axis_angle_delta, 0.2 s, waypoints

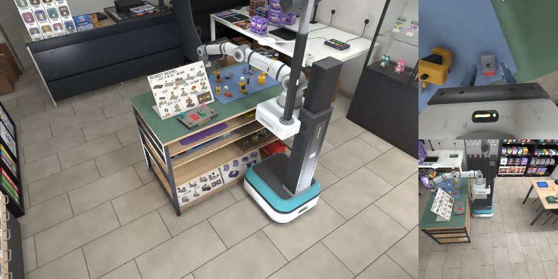R 784 227 48, 0 0 -100, 39 92 0, 52. Base. Camera -994 1189 1120, 66 -36 -65, -51 -86 -4

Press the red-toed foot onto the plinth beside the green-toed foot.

position: 0.0 0.0 -2.3; rotation: -0.21 -0.38 0.90 1.1
base: -0.1 0.0 0.0
